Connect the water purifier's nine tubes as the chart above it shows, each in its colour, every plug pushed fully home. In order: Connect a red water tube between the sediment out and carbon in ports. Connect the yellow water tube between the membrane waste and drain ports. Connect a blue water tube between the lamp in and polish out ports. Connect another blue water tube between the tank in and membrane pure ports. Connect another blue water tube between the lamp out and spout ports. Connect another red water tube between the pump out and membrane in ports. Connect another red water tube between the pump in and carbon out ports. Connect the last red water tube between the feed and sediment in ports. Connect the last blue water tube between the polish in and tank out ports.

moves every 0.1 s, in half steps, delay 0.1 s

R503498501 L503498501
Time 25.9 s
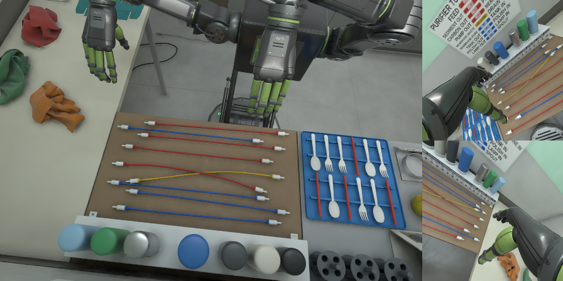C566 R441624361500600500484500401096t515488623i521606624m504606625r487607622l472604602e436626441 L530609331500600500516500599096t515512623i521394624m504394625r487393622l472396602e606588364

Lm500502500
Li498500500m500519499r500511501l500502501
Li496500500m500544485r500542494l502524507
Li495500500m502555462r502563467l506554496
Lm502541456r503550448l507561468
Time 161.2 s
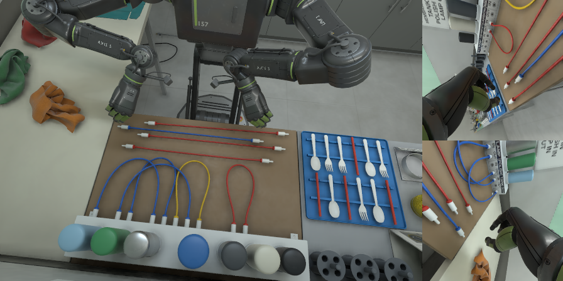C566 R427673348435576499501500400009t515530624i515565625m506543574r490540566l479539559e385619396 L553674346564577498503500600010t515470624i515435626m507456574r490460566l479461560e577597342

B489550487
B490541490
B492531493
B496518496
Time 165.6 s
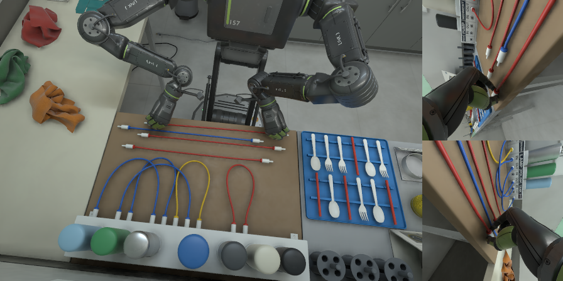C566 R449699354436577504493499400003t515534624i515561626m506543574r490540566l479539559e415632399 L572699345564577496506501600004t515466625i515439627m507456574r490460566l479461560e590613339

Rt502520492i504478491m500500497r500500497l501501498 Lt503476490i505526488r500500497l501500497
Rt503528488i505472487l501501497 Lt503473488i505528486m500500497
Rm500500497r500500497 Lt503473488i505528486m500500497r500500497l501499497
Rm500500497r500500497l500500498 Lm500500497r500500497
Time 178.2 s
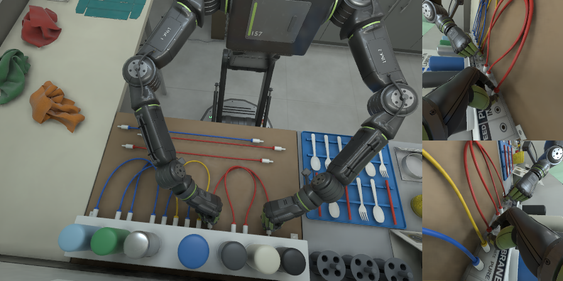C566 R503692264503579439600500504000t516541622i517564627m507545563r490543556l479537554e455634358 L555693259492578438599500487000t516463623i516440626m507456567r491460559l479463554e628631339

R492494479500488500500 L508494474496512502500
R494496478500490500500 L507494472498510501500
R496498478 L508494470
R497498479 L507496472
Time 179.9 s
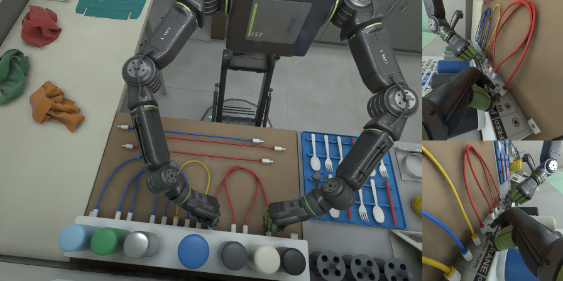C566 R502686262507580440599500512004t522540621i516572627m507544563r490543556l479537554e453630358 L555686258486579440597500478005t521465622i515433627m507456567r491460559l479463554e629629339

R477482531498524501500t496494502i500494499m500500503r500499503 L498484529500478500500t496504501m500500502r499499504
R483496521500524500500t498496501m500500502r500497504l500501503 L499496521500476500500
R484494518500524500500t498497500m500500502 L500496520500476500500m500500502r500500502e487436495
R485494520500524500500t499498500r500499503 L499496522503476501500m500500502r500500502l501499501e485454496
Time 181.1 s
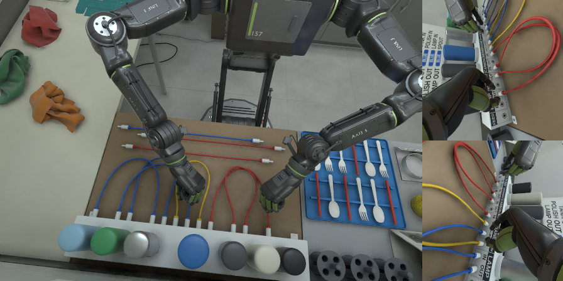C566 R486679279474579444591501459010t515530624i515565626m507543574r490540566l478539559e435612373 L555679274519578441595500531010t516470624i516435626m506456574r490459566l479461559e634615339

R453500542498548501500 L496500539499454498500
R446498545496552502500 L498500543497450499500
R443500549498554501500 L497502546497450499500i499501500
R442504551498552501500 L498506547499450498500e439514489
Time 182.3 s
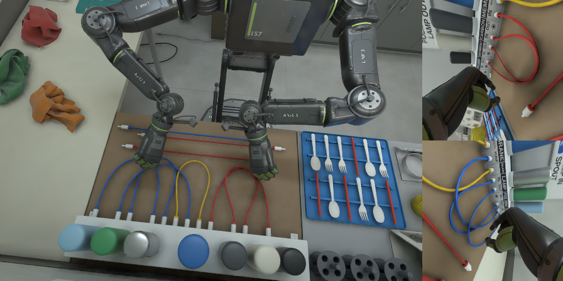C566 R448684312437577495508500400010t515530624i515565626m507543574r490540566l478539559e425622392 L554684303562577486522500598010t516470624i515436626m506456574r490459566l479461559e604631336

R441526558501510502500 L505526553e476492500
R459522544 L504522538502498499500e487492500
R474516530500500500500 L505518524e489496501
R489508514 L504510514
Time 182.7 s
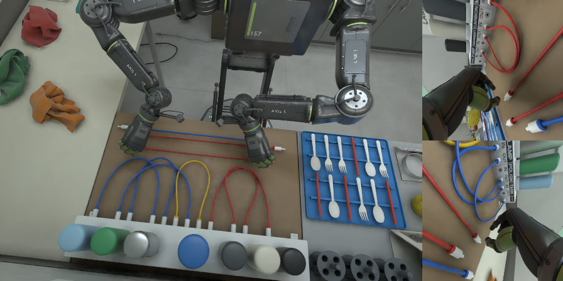C566 R433690326436577505492500400010t515530624i515565626m507543574r490540566l478539559e421622403 L554689315564577495508501600010t516470624i515436626m506456574r490459566l479461559e599631337

hold
hold
hold
hold
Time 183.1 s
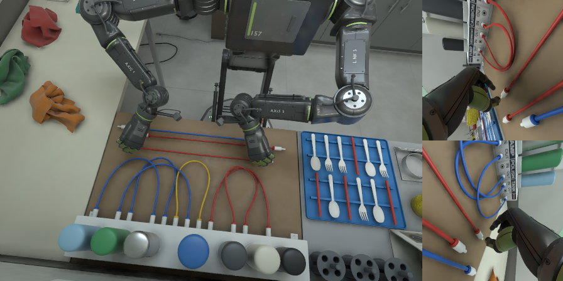C566 R430692328436577505492500400010t515530624i515565626m507543574r490540566l478539559e420622405 L555691317564577495507500600010t516470624i515436626m506456574r490459566l479461559e598631337

hold
R503496501
hold
R504496500
R503496501 L503498501
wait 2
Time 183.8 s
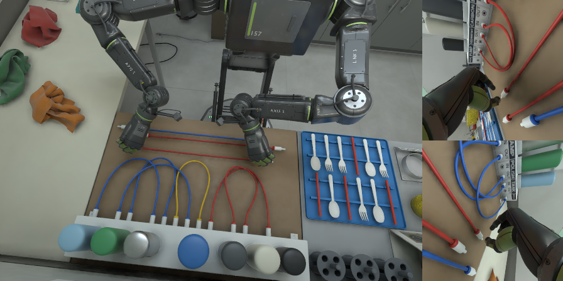C566 R430691328436577505492500400010t515530624i515565626m507543574r490540566l478539559e420622405 L555691317564577496507500600010t516470624i515436626m506456574r490459566l479461559e598631337

R503506505500502500500 L504506503
R503516507500504500500 L505514502500502500500
R503520507500504500500 L505516502
R505516506500504500500 L505514502
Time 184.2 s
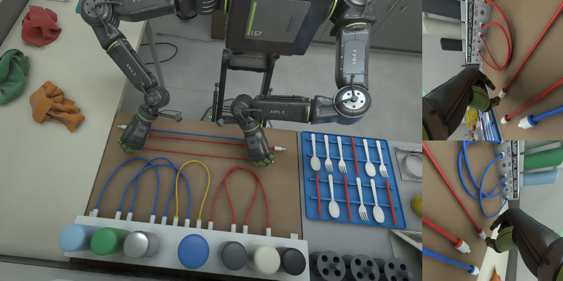C566 R430693329436577506491500400010t515530624i515565626m507543574r490540566l478539559e421622404 L555693317564577495508500600010t516470624i515436626m506456574r490459566l479461559e599632337

R504516505 L504516503
R502518504 L504520503
R501516502 L503518501498502501500
R503512501 L501514502
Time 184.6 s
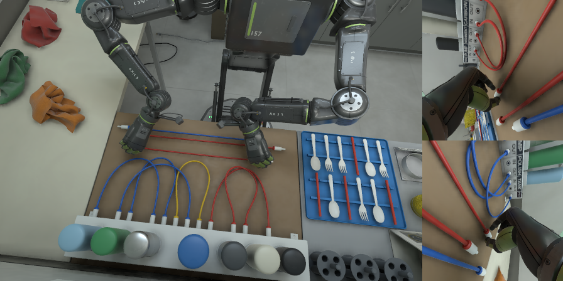C566 R431698329436577507489500401010t515530624i515565626m507543574r490540566l478539559e421624403 L555697317564577495508500600010t516470624i515436626m506456574r490459566l479461559e599634338

R503506501 L502506504500500500500
L504502503
Lt500501500
Li500501499
Rt500504501i501494500 Lt500496500i501507499
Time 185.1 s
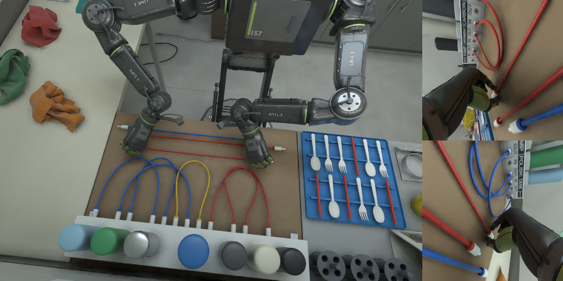C566 R431699329436577507489500401010t515530624i515564626m507543574r490540566l478539559e421625402 L555699317564577494509500600010t515470624i515435626m506456574r490459566l479461559e598636338

Li501506500
Rt500505500i501493500
R502504504t500507499i501491499 L502502504t500496500i501507500
Rt500506499i501491499 Lt500496500i501508499
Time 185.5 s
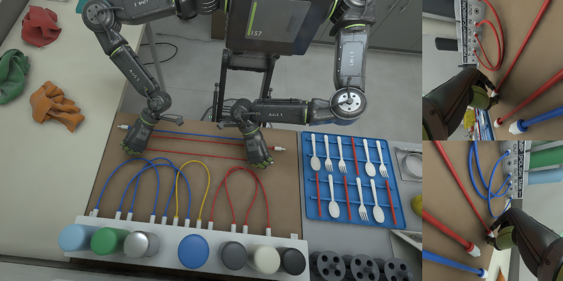C566 R431699329436577506489499401004t515533625i515562627m507543574r490540566l478539559e421625402 L555699317564577494509501600005t515467624i515438626m506456574r490459566l479461559e598636338

Rt501506498i502490497r500501499 Lt500499500i501505499
Rt503516494i504480492m500500498r500500498l501501498 Lt501490496i502515494m500500498r500500499l500500499
Rt504526489i506470486m500500497r500500497 Lt503479491i505525489m500500497r500500497l500500497
Rt504529487i506469484m500500497r500500497l501500497 Lt504472487i506530485m500500497
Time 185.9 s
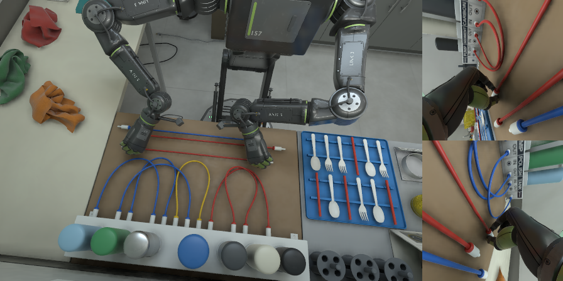C566 R431699329436576506489499401001t515535624i516560626m507543573r490540565l479539558e421625402 L555699317564576494509501600003t515466624i516441626m506456573r490459565l479461559e598636338

Ri506469485m500500497r500500497l500500498 Li506528486m500500497r500500497l501500497
Rm500500497r500500497l500500498 Lt504473488i506529486m500500497r500500497l501499498
Rm500500497r500500497l500500498 Lm500500497l501499498
Rm500500497r500500497l501501498 Lm500500497r500500497l500500498
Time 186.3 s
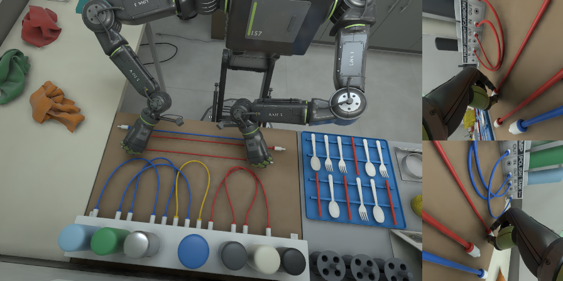C566 R431699329436577506489499401000t514536624i516559626m507544569r490540561l479540555e421625402 L555699317564576494509501600001t515464624i516442626m506456570r490459561l479460555e598636338

Rl502498499 Lm500500497l500500498
Ri505474489m500500498
Lm500500497r500499497l500499498
hold
hold
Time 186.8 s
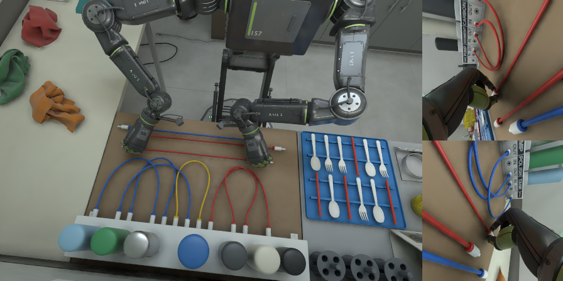C566 R431699329436577506489499401000t514537624i515560626m507544566r491540559l480538554e421625402 L555699317564576494509501600001t515464623i516442626m506456566r490459558l478460553e598636338

Rt504526488 Lm500499498r500499499l500499499
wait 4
Lr500499499l501502502
hold
hold
Ll502502502
hold
hold
hold
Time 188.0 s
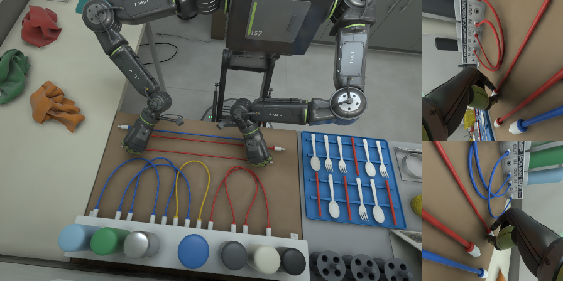C566 R431699329436577506489499401000t514537624i515560626m507544566r491540559l480538554e421625402 L555699317564576494509501600002t515464623i516442626m506454563r490457556l480462554e598636338

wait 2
R503482505 L502480504
R505456502 L501456502
R514424491500496500500 L499426494500504500500e505444487
R523410487501490502500 L499412487500510500500e508426485
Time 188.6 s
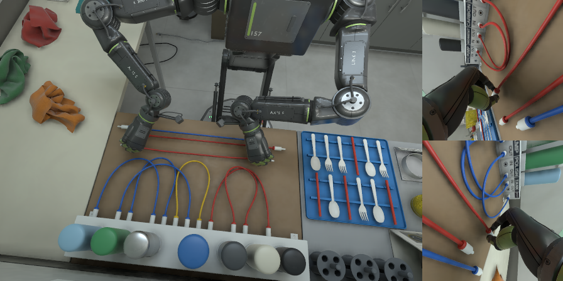C566 R431693329436577507490500401000t514537624i515560626m507544566r491540559l480538554e421624403 L555693317564577494509500600002t515464624i516442626m506454563r490457556l480462554e599633337

R530410479501474502500 L502412481500526500500e525430488
R536420472500458500500 L505424478500540500500e547436491
R540432468500452500500e498486519 L507434472501546502500e556438496
R544438466500452500500e496484515 L508440470501548502500e563442502
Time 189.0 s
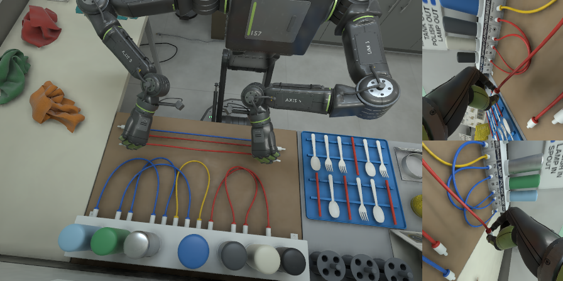C566 R438675323436577492513500401000t514537624i515560626m507544566r491540559l480538554e420618408 L555675312561577480531500595002t515464624i516442626m506454563r490457556l480462554e605618335

R555444463502450499500 L512444468500548500500
R565444459501450497500 L514444465501548502500
R579450456499452498500 L516452464503546501500
R591452455500454500500 L515454462501546502500
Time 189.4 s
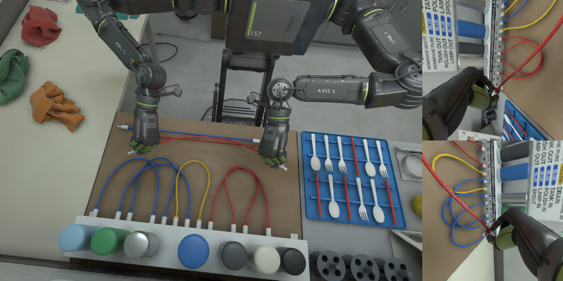C566 R449665314443577473544501410000t514537624i515560626m507544566r491540559l480538554e419616408 L556665304552577462560500580002t515464624i516442626m506454563r490457556l480462554e620607336

R597460457500456500500 L516462464501544502500
R601466457499458498500 L517466466501540502500e565482525
R605474460499460498500 L518474467501538502500e558486526
R603478461500460500500e529484429 L518478467499538503500e557490526
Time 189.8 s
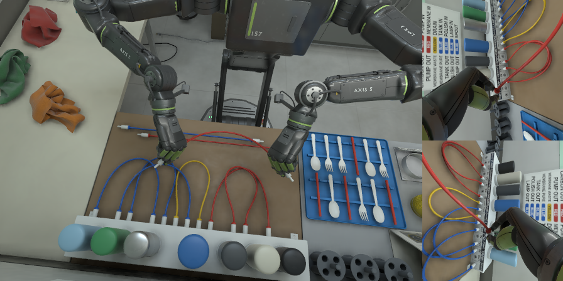C566 R473656302457578454574501433000t514537624i515560626m507544566r491540559l480538554e422614396 L559655294535577447584499554002t515464624i516442626m506454563r490457556l480462554e636602341

R605482460500460500500e536484426 L518484467501540502500
R607486459502458499500e539486429 L518488467501542502500
R602496459502456499500 L517494466501544502500
R593502458499454498500 L516502464501544502500
